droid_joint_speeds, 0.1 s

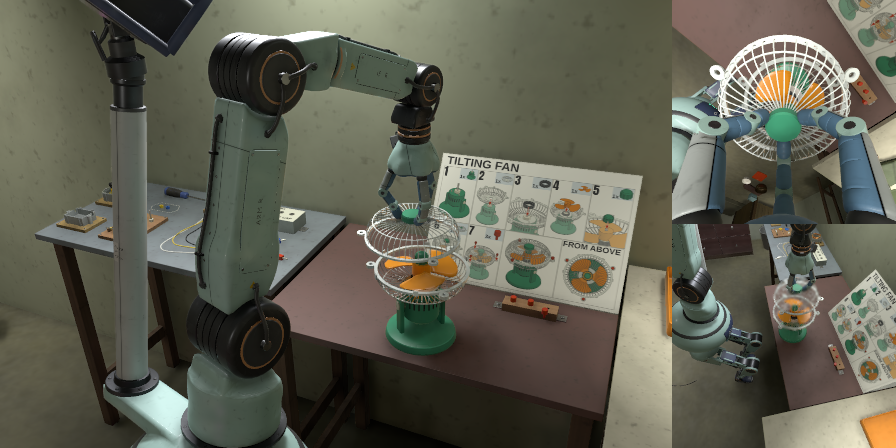R joints 4 -4 102 1 70 58, 391 -26 272, 0 1 -100, 46 -89 -1, 36, tips 0 -27 145, 22 13 145, -23 13 145. Torso joints 130. Base. Camera -505 -633 797, 66 60 -45, 65 -76 -5

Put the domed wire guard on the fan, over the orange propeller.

[0.18, -0.01, 0.08, 0.04, -0.08, -0.19, 0.85, 0.000, 0.000, 0.000, 0.000, 0.000, 0.000, 0.000, 0.000, 0.000, 0.000, 0.000, 0.000, 0.00]
